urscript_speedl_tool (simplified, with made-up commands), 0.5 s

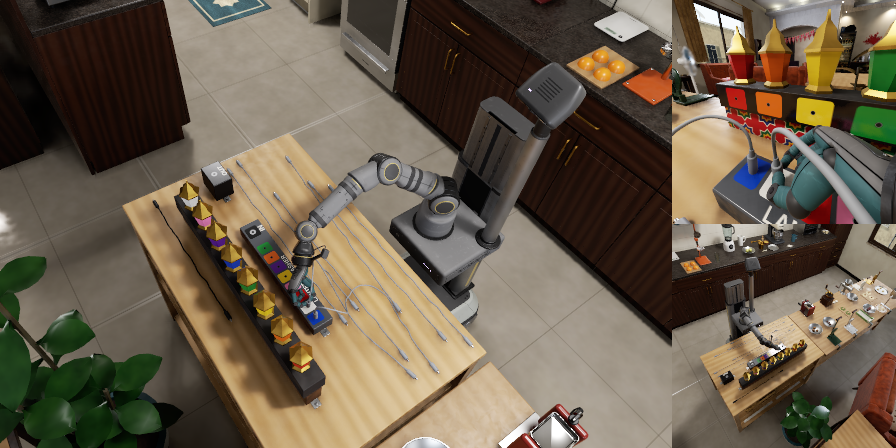R -8 1386 740, 46 71 -53, -75 1 -66, 2, tips 15 28 91, 16 47 92, 6 37 53. Base. Camera 1444, 4 80 60, 100 -5 0

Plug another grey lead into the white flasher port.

speedl(in_tool([-0.012, 0.000, 0.010, -0.04, 0.00, -0.04]), a=5)
rq_move(255)
set_thumb([0.000, 0.000, 0.000])
set_index([0.000, 0.000, 0.000])
set_middle([0.000, 0.000, 0.000])
set_base([0.000, 0.000, 0.000])
